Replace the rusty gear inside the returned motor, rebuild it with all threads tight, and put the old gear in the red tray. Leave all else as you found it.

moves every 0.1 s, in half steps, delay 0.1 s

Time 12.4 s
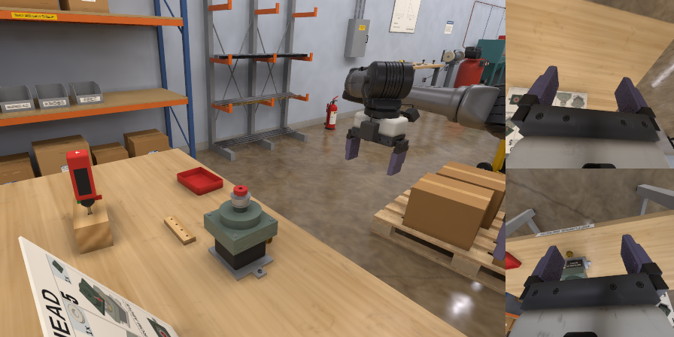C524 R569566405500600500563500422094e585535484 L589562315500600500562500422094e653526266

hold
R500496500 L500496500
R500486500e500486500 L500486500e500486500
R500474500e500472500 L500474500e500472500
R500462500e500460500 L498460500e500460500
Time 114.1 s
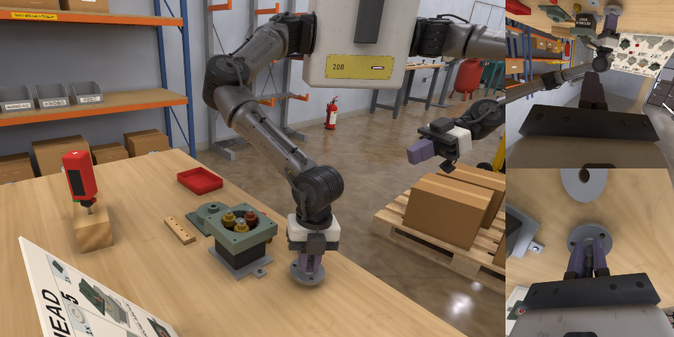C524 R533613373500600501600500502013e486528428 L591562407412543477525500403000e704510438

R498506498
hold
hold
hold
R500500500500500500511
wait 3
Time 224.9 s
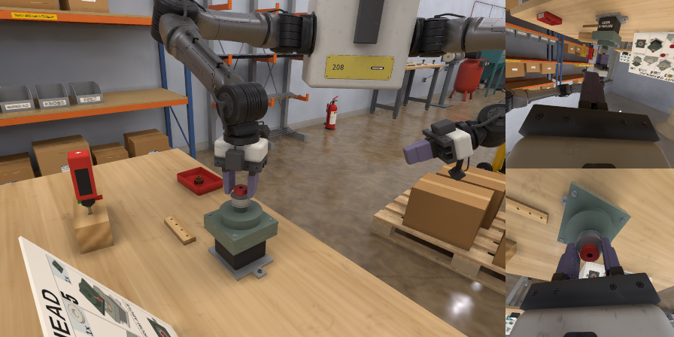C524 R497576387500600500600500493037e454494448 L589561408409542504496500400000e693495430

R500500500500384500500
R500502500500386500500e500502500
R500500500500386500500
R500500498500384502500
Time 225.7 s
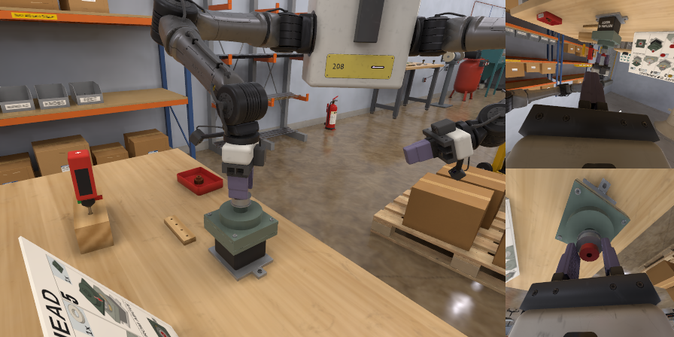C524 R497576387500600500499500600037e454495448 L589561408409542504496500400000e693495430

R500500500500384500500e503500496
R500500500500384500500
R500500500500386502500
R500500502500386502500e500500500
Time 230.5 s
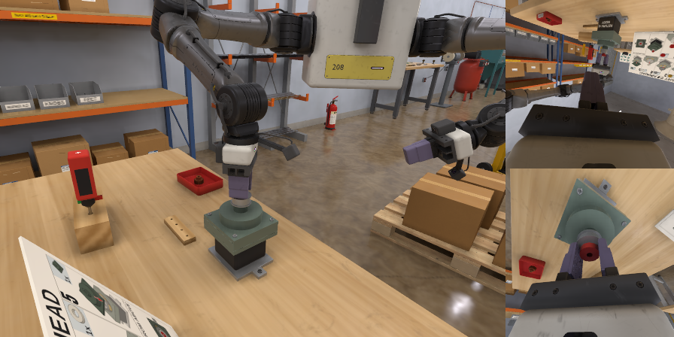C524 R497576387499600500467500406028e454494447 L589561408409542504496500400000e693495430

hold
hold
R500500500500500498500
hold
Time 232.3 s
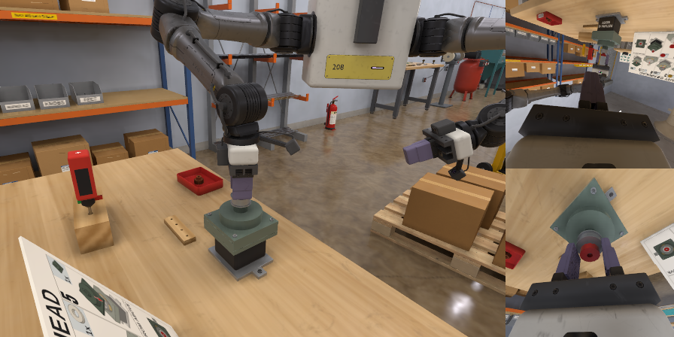C524 R497576387500600500534500406037e454494447 L589561408409542504496500400000e693495430

R500500500500388500500e503498496
R500500500500388500500
R500498498500386500500
R500500500500388502500e500504500
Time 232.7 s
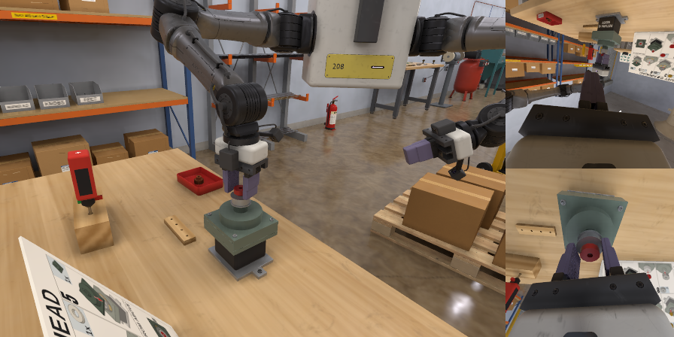C524 R497576387500600500587500451037e454494447 L589561408409542504496500400000e693495430

R500500500500388502500
R500500500500388500500e500500500
R500500502502388500500
R500500500500386500500e500500500
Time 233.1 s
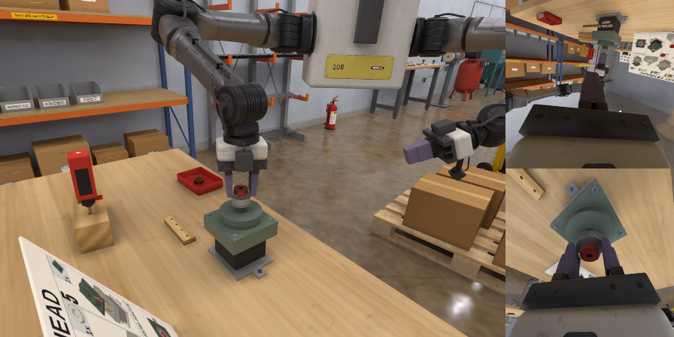C524 R497576387500600500593500538037e454495448 L589561408409542504496500400000e693495430

R500500500500386500500
R500500500500388500500e500500500
R500500500500388500500
R500500500500388500500
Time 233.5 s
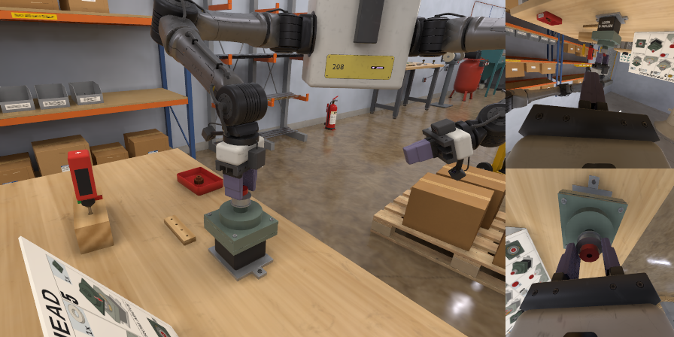C524 R497576387500600500537500593037e454495448 L589561408409542504496500400000e693495430

R500500500500388500500e503498496
R500500500500388502500
R500500498500388502500
R500502500500388500500
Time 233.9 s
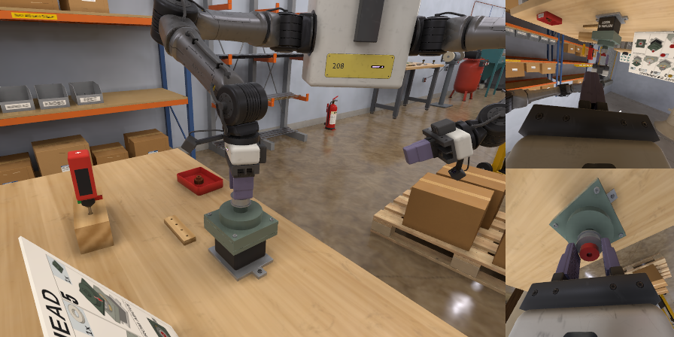C524 R497576387500600500459500591037e454495448 L589561408409542504496500400000e693495430

R500500502500398500500e500502500
R500498500500416500500
R500498498500442500500
R500502500500464500500
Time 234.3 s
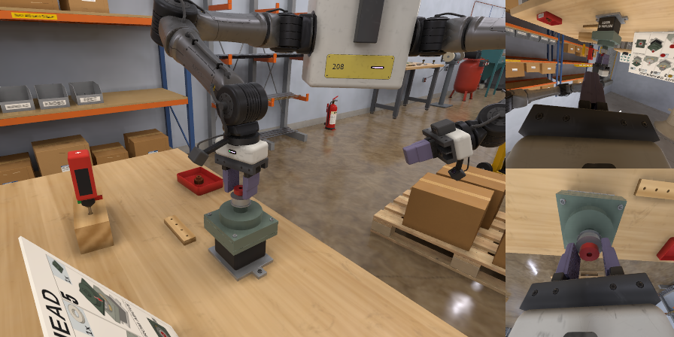C524 R497576387500600500414500551037e454496448 L589561408409542504496500400000e693495430

R500502500500482500500
R500500500
hold
R500498500500500500463
hold
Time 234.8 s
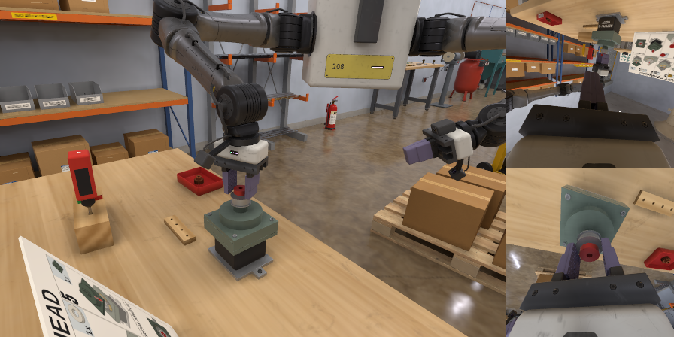C524 R497576387500600500410500544037e453496448 L589561408409542504496500400000e693495430

R500500500
hold
hold
hold
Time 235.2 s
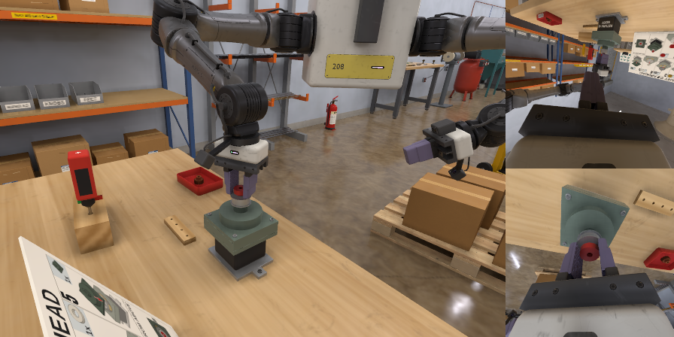C524 R497576387500600500410500544028e453496448 L589561408409542504496500400000e693495430

R500500500500508500500
R500500500500544500500e502492498
R500500500500586500500
R500500500500608500500
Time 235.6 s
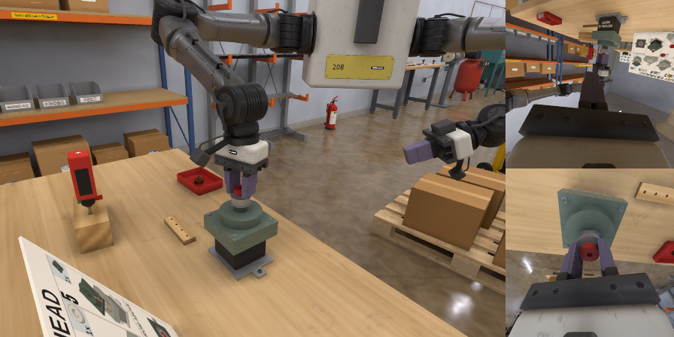C524 R497576387500600500427500569028e454495448 L589562408409542504496500400000e693495430

R500500500500610500500e500496500
R500500500500612500500
R500500502500612500500
R500500502500612500500e500500500
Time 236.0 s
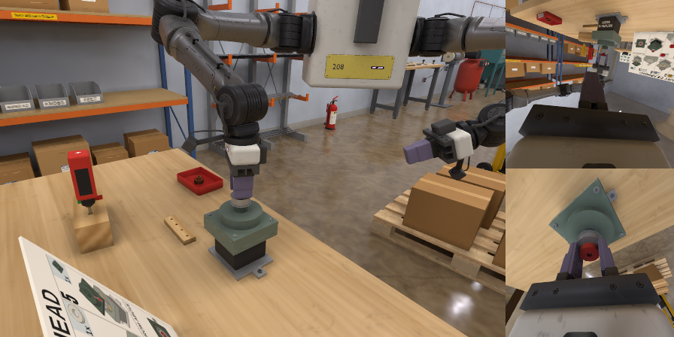C524 R497576387500600500498500600028e454495448 L589561408409542504496500400000e693495430

R500500502500612500500
R500500502500612500500e500498500
R500500502500612500500
R500500502500612500500e503498496
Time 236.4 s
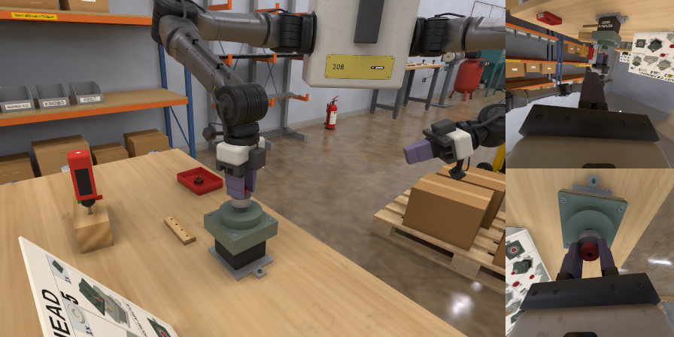C524 R497576387500600500571500571028e454495448 L589561408409542504496500400000e693495430

R500502502500612500500
R500502502500612500500e502492498
R500502502500612500500
R500500502500612500500
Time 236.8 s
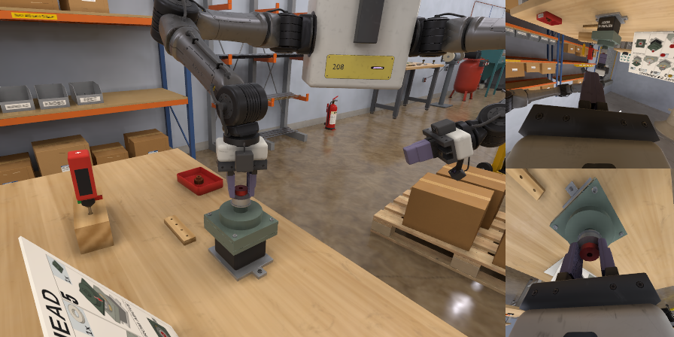C524 R497576387500600500600500499028e454494447 L589561408409542504496500400000e693495430

R500500502500610500500e500498500
R500500502500610500500
R500502502500612500500
R500502502500612500500e500500500
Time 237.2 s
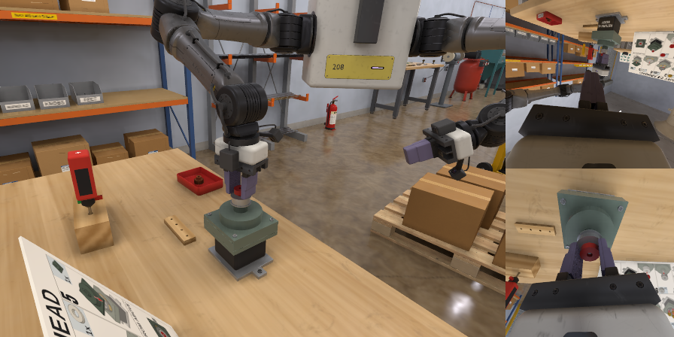C524 R497576387500600500569500428028e454494447 L589561408409542504496500400000e693495430

R500502502500612500500
R502500502500612500500e502492498
R502500502500606500500
R500500502500568500500
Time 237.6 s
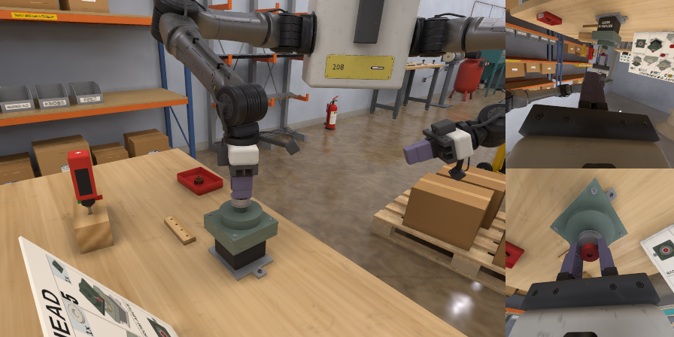C524 R497576387500600500507500400027e454494447 L589562408409542504496500400000e693495430

R500500502500528500500
hold
hold
R500500502500546500500
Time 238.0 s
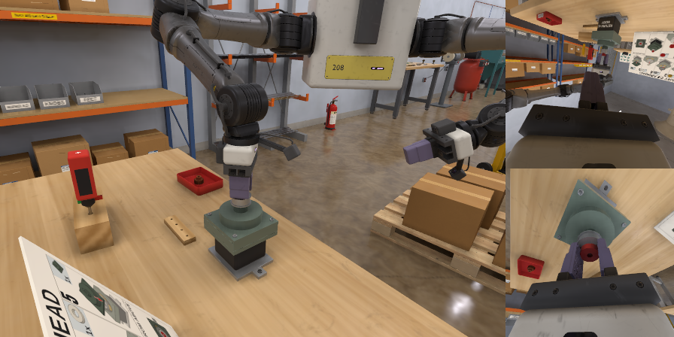C524 R497576387500600500487500401027e454494447 L589561408409542504496500400000e693495430

R500500502500582500500e500496500
R500500502500568500500
hold
hold
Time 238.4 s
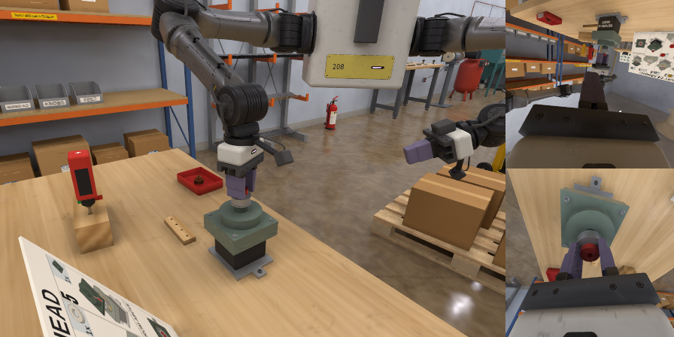C524 R497576387500600500450500413029e455493447 L589561408409542504496500400000e693495430

hold
R500502502500516500500
R500502502500526500500
R500502502500520500500
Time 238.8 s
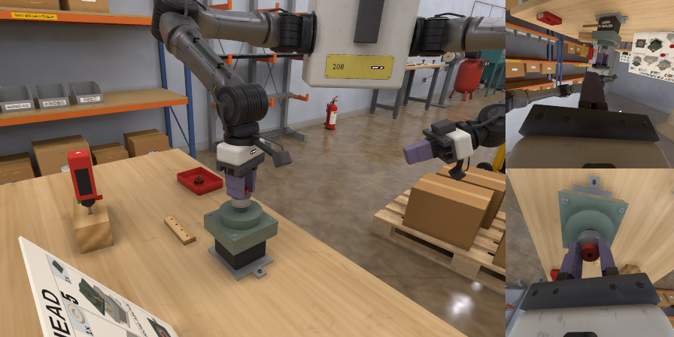C524 R497576387500600500442500418029e454493447 L589561408409542504496500400000e693495430

hold
hold
R500500502500502500510
hold
hold
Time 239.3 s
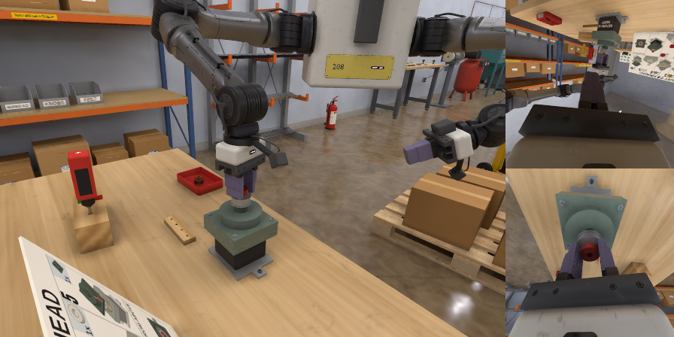C524 R497576387500600500440500420032e454493447 L589561408409542504496500400000e693495430

hold
R500498498500500500518 L500500500500500498514
R500488498
R502474500 L500500500500500500528
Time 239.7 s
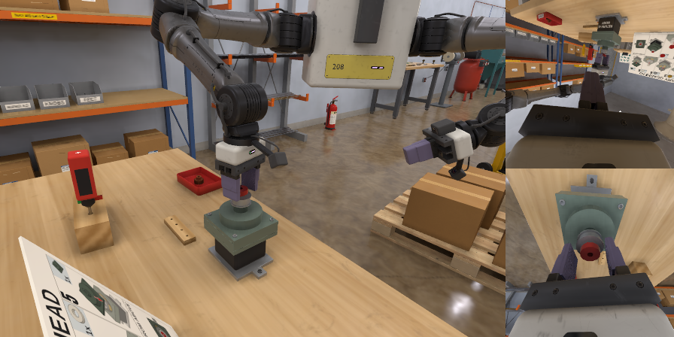C524 R497576387500600500440500420056e454493447 L589561408410543504496500400002e693494429

R502462511500494500500
R505452524500484500500e485476522 L500500500500500500532
R510446543500470500500e479470533
R515440558500458500500 L500500500500500500528
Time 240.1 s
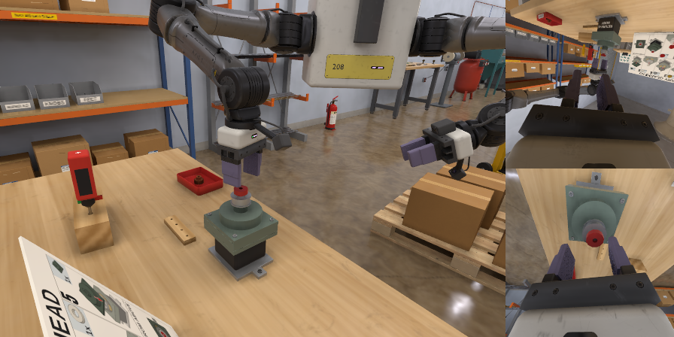C524 R498566392500600500449499414057e451489452 L589561408410542504496500400037e693494430

R518442571502450500500
R518444573502448500500
R516448571502452500500
R516454564500460500500
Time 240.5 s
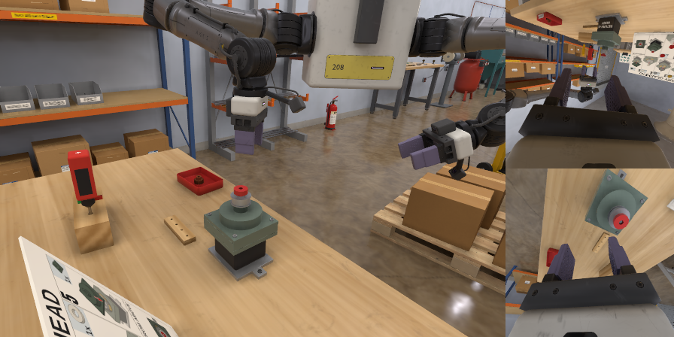C524 R501555407500600500481500402057e445485462 L589561408409542504496500400056e693494430

R512464549500472500500
R508476532502484498500
R505488515
hold
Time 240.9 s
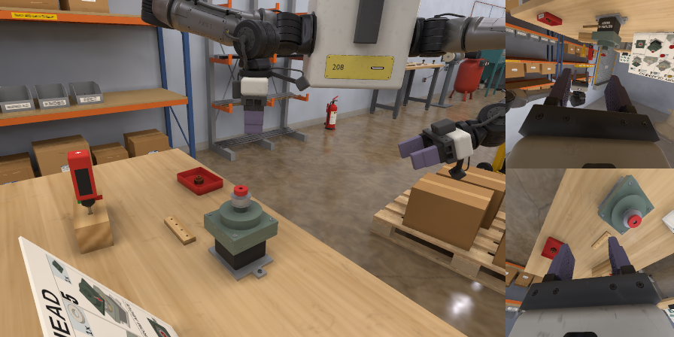C524 R503549414500600500495500400057e443485466 L589561408409542504496500400056e693494430

hold
hold
hold
hold
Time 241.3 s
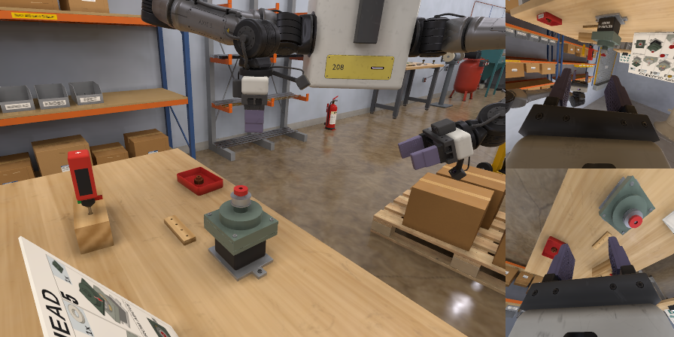C524 R503549414500600500495500400057e443485466 L589561408409542504496500400056e693494430

hold
hold
hold
hold
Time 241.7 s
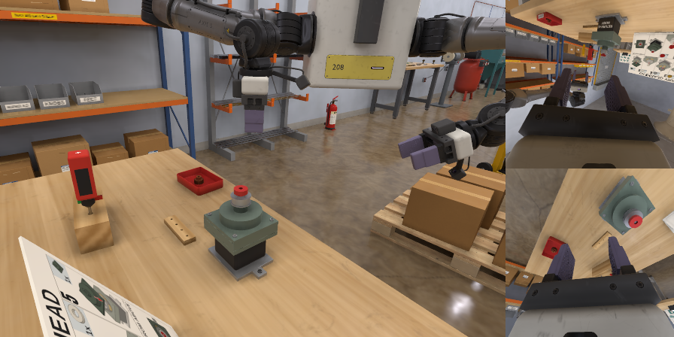C524 R503549414500600500495500400057e443485466 L589561408409542504496500400056e693494430

done
